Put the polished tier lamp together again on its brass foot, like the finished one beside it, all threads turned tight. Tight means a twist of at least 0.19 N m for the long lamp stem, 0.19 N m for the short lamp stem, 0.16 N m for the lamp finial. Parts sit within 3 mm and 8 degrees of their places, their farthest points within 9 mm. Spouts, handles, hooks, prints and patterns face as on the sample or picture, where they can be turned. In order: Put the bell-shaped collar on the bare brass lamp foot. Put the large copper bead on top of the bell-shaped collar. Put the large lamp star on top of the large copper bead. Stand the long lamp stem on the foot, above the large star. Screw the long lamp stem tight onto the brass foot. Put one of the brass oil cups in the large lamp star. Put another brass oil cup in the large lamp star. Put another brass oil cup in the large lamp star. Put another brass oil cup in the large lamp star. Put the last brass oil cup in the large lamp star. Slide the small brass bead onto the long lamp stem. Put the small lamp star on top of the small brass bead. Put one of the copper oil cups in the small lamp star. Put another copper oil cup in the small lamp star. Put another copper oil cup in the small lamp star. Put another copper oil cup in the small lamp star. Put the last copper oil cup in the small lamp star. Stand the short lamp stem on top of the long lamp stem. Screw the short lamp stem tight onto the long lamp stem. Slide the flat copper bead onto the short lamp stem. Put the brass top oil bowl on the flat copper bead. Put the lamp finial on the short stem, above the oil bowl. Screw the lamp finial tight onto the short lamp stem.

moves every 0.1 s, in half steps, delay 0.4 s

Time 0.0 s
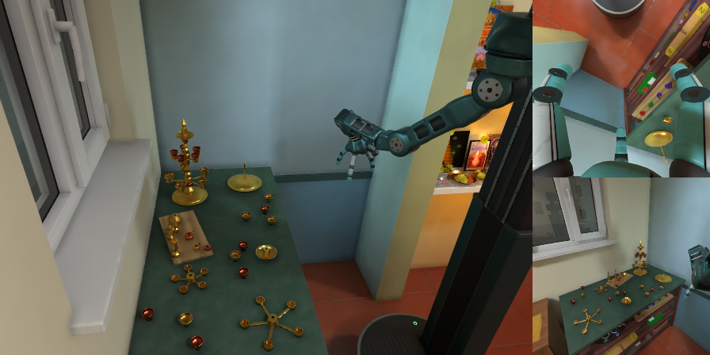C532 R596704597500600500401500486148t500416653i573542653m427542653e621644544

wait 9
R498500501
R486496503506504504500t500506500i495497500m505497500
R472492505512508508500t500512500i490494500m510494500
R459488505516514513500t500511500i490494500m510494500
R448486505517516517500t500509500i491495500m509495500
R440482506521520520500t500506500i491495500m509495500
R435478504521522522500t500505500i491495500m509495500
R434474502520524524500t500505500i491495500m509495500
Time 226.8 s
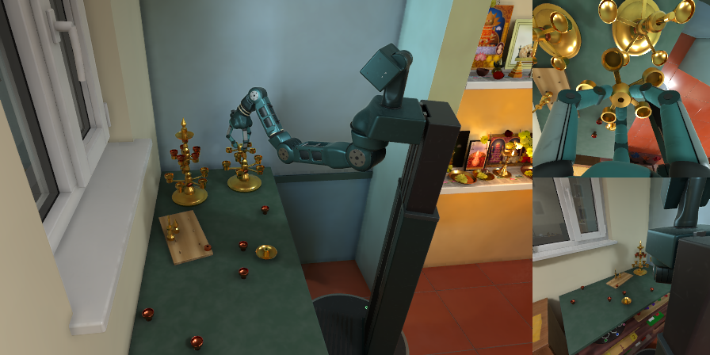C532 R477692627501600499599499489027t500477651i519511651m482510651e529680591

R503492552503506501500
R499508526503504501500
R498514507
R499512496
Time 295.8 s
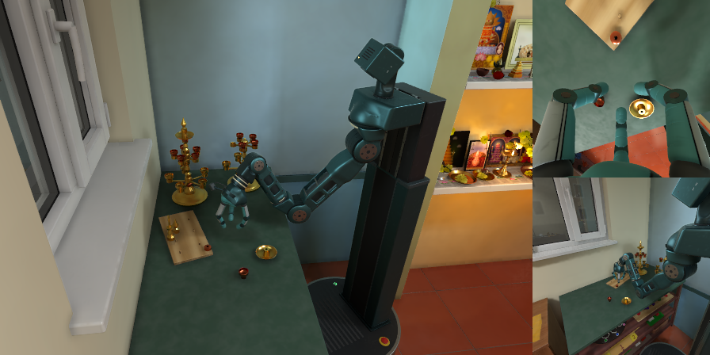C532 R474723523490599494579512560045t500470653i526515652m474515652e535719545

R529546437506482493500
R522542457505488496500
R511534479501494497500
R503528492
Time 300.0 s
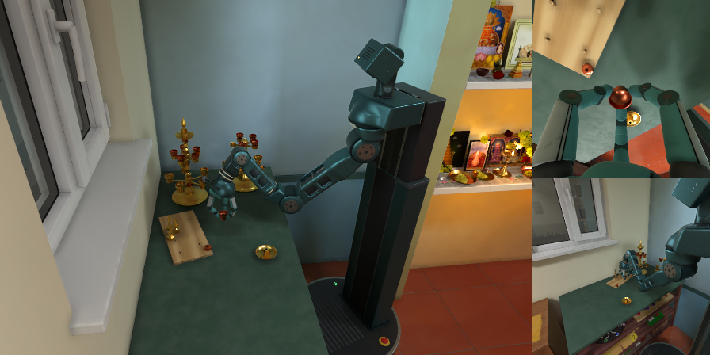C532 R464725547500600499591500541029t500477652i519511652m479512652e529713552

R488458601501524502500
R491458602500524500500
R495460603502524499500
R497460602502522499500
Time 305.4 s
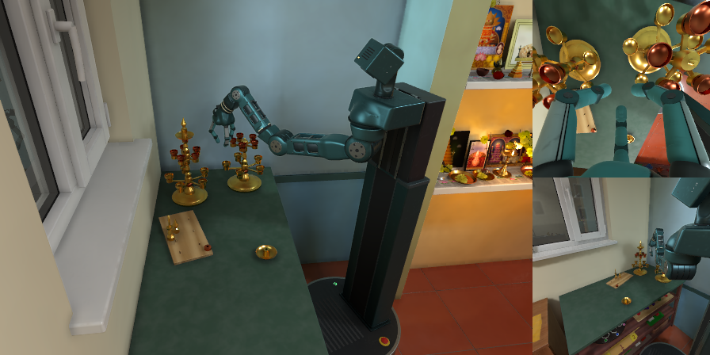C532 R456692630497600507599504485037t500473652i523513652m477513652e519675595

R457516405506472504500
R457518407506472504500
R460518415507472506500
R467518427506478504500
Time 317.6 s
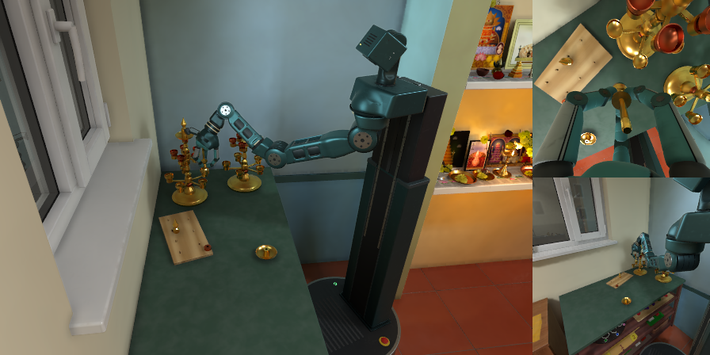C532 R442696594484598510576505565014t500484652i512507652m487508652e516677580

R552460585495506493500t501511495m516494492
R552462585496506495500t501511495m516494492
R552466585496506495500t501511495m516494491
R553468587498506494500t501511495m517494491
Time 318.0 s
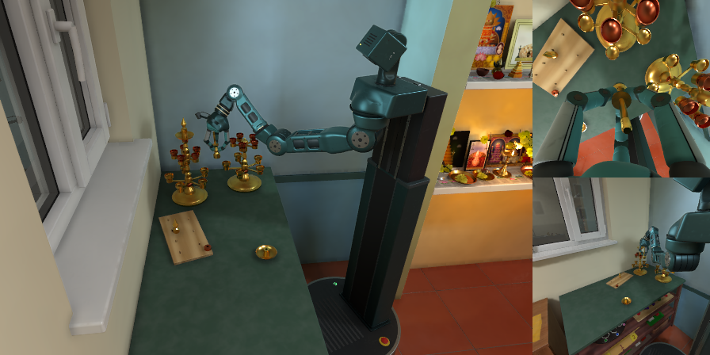C532 R453686610490599508578503563014t500484652i512507652m487508652e518669591

R553472587495506493500t501511495m517494491
R553476587495506493500t501511495m516494491
R550486579496506495500t501511495m516494491
R544496569497506497500t501511495m516494491
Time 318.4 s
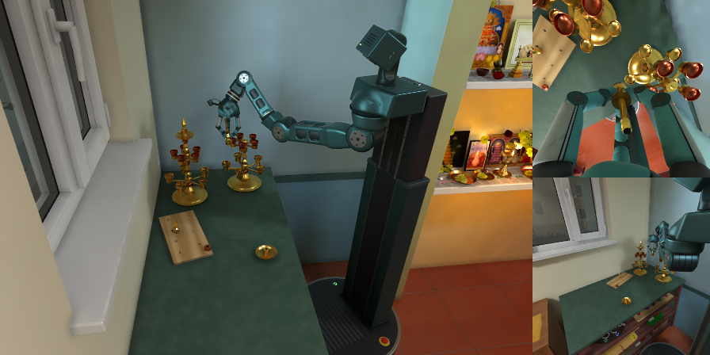C532 R463679628494600505581502559014t500484652i512507652m486508652e523660603

R530512549t501511495m516494492
R517524528499500498500t501511495m516494491
R506530510t501511495i482489488m516495491
R501524502t501511495m516495491
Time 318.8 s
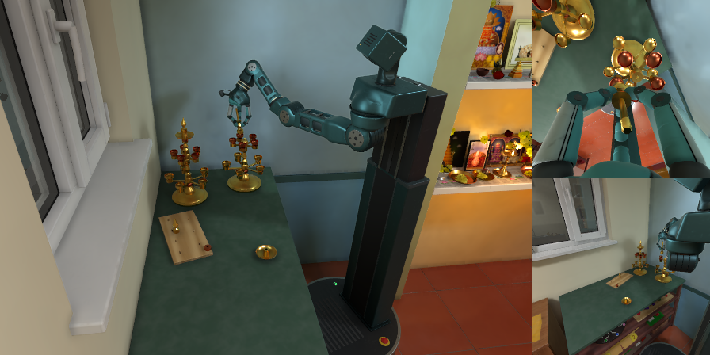C532 R474674646499600501583500556014t500484652i512507652m487508652e530648613

R500514500t501511495m516495491
Rt501511495m516495491
Rt501511495m516495492
Rt501511495m516495492
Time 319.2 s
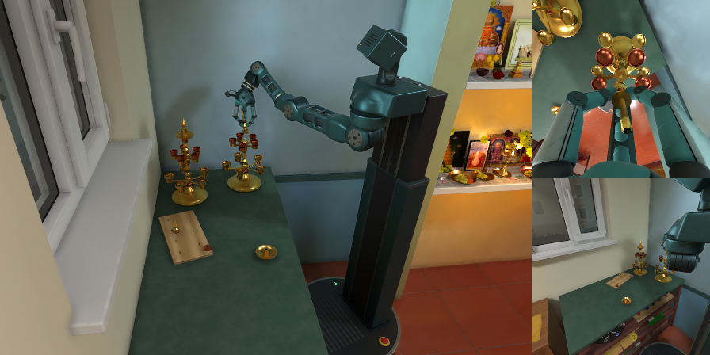C532 R479679654500600500584500555014t500484652i512507652m487508652e533645617

Rt501511495i482489488m516495492
Rt501511495i482489488m516495492
Rt501511495i482489488m516495492
Rt501511495i482489488m516495492
R501494497t501511495i482489488m516495492
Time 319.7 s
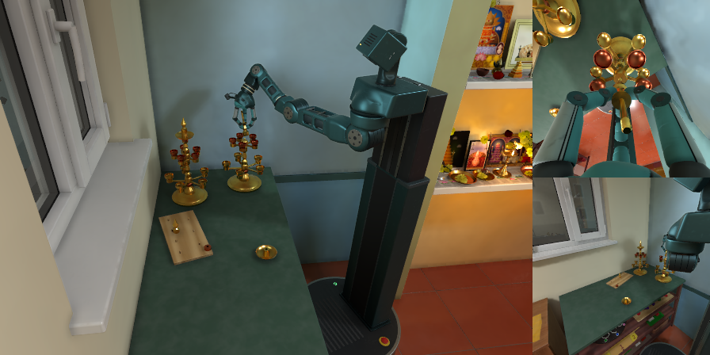C532 R479681654500600500584500555014t500484652i512507652m486508652e533647617

R498482494t501511495i482489488m516495492
R492468490501498502500t501511495i482489488m516495492
R477464479503494503500t501511495i482489488m516495492
R460472464504492505500t501511495i482489488m516495492
R444492445504488505500t501511495i482489488m516495492
R434514431504484505500t501511495i482489488m516495492
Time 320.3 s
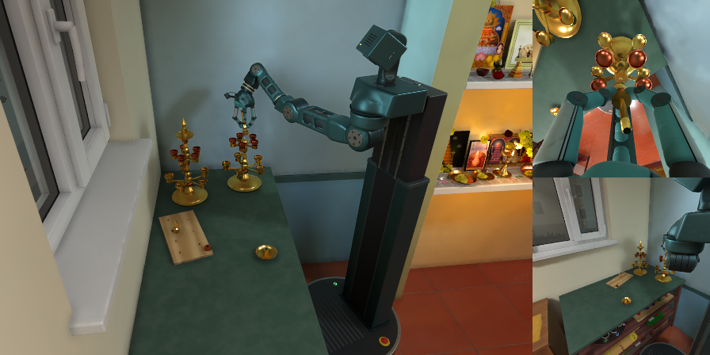C532 R478679653500600500584500555014t500484652i512507652m486508652e533647617

R436536424504482505500t501511495i482489488m516495492
R445550425505484507500t501511495i482489488m516495492
R463566428505486507500t501511495i482489488m516495492
R480576433503488507500t501511495i482489488m516495492
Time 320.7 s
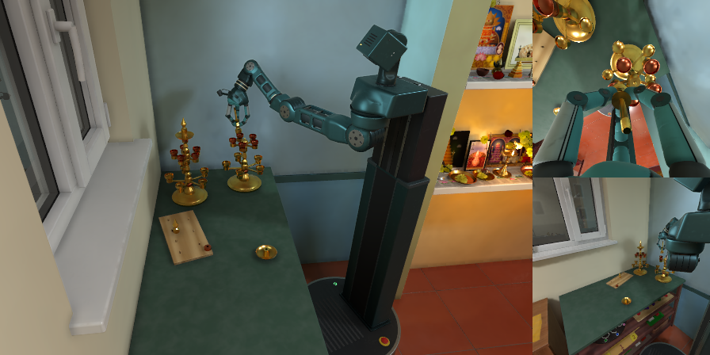C532 R469675645497600503579501561014t500484652i512507652m486508652e529644613

R502584439503492507500t501511495i482489488m516495492
R520588447503496507500t501511495i482489488m516495492
R539590457502498506500t501511495i482488488m516495492
R552586467502500506500t501511495i482488488m516495492
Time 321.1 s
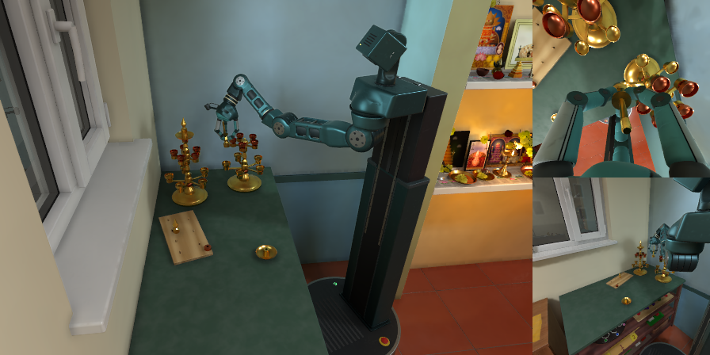C532 R459687629492600506572502569014t500484652i512507652m486508652e523658604

R563582475505504507500t501511495i481488488m516495492
R571578483505506507500t501511495i482488488m516495492
R577574487503508507500t501511495i482489488m516495492
R579572493502510506500t501511495i482489488m516495492
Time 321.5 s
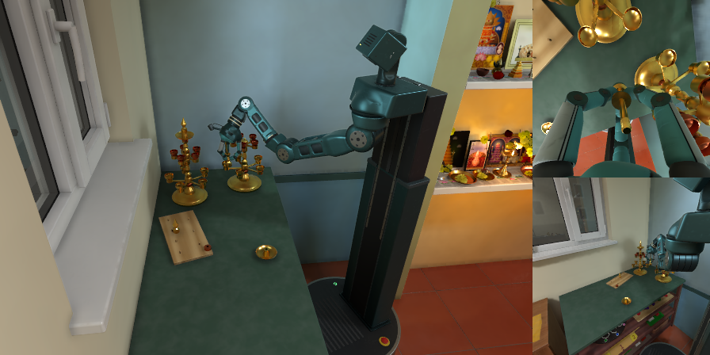C532 R464706619487599507570504572014t500484652i512507652m486508652e528682596

R578568495504510505500t501511495i482489488m516495492
R575564499504510505500t501511495i482489488m516495492
R558558501504510505500t501511495i482489488m516495492
R541550501t501511495i482489488m516495492
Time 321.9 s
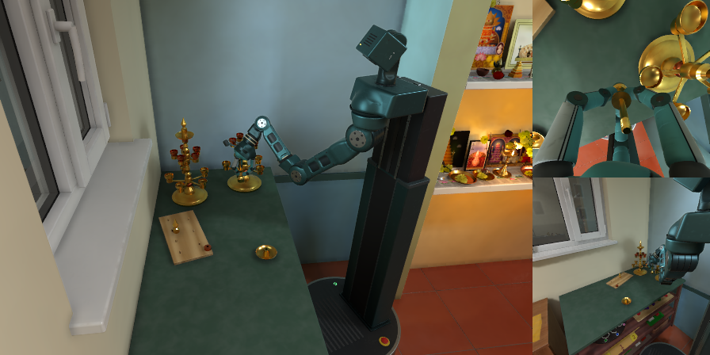C532 R479723616482598511573506568014t500484652i512507652m486508652e542703588

R520538501500504500500t501511495i482489488m516495492
R506528500500502500500t501511495i482489488m516495492
R500516500t501511495i482489488m516495492
Rt501511495i482489488m516495492
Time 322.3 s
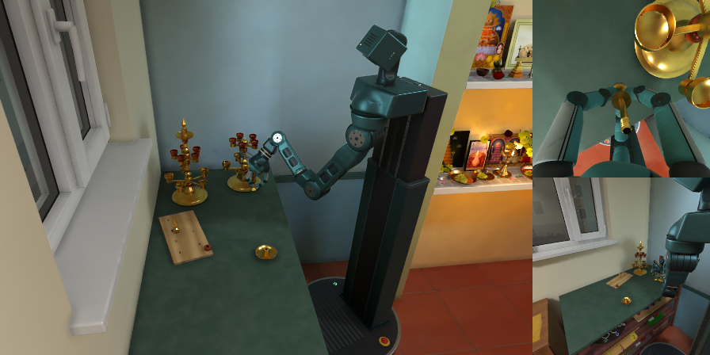C532 R492736616479597515577507563014t500484652i512507652m486508652e557716581

Rt501511495i482489488m516495492
Rt501511495i482489488m516495492
R502498499t501511495i482489488m516495492
Rt501510495i482489488m516495492
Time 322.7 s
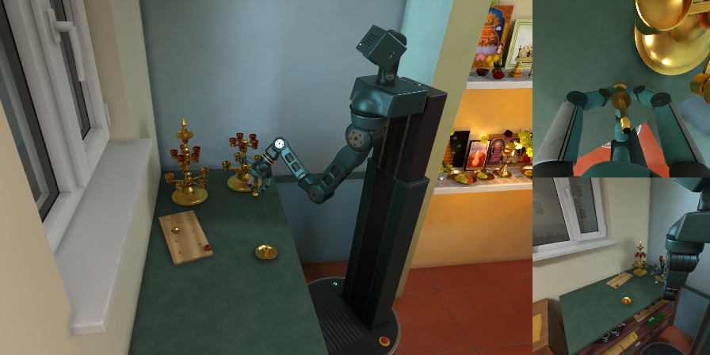C532 R494742616479597515578507562014t500484652i512507652m486508652e562719578

Rt501510495i482489488m516495492
Rt501511495i482488488m516495492
R500500500t501511495i482488488m516495492
R498510501501500502500t501511495i482488488m516495492
R496522501500500504500t501508497i485491491m513496494
R498526501500500504500t500503499i494496497m505499498
R500520500t500499500i501500500m499500500
R502510499
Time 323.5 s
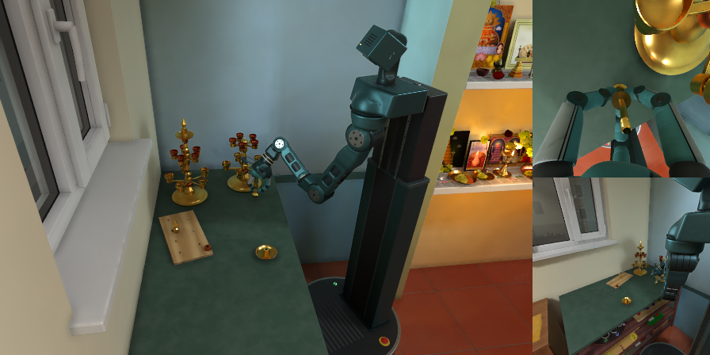C532 R494742616479597516578507562014t500484652i512507652m486508652e562719578

Rt500498500i501501500m498501500
R500500500t500498499i502501499m498501500
Rt500495499i505503499m495503500
Rt500490500i512507499m492505500
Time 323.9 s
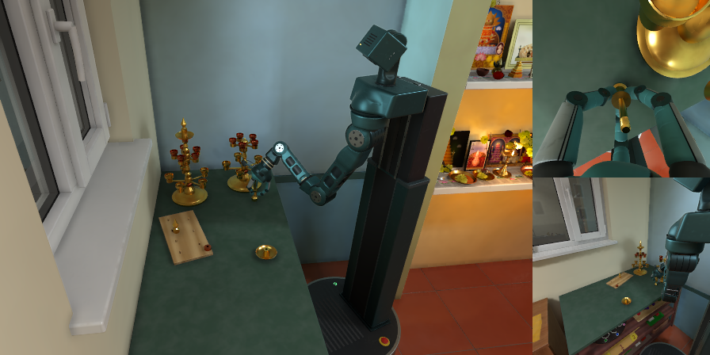C532 R493747616477596515578509562017t500482653i513508653m485508653e563720576

Ri510506500
Ri506504500
Rt500499500
R500498500m499501500
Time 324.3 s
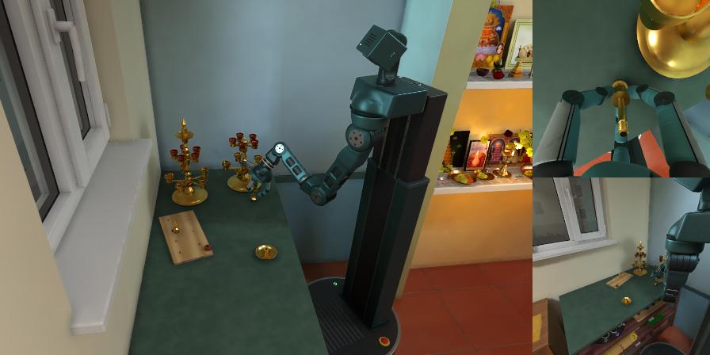C532 R493747616477596515578509562024t500479652i516509652m483510652e564720576

R500484500t500501500
R500464500
R500436500
R500414500t500502500i499499500m501499500
